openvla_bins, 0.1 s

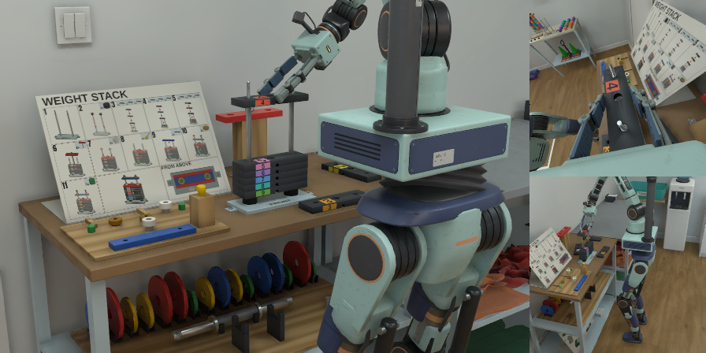R 22 -197 1595, -65 71 -26, -56 -22 80, 55. Base. Camera 502, 0 -96 -27

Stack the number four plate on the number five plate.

128 142 132 128 128 128 83 128 128 128
